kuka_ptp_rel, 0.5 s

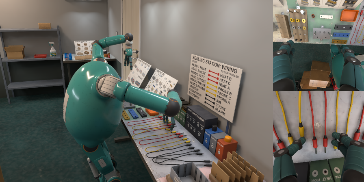R joints 73 50 -69 102 77 -78 -25, 451 -125 22, 0 10 -100, -1 100 10, 70, tips 0 -44 145, 12 43 145, -12 43 145. L joints 94 109 -53 124 -59 103 -46, 299 361 338, 0 0 -100, 0 -100 0, 126, tips 0 75 145, 12 -74 147, -12 -74 147. Torso joints 469. Base. Camera -164 -1268 733, 29 89 -34, 95 -31 1

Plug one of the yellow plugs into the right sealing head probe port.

R: PTP_REL {A1 1.21, A2 0.69, A3 0.78, A4 1.10, A5 1.26, A6 -1.56, A7 0.52}
R: GRIP(55.1)
R: SET_index({index_x 0.0, index_y -16.7, index_z -14.6})
R: SET_middle({middle_x 0.0, middle_y -16.7, middle_z -14.6})
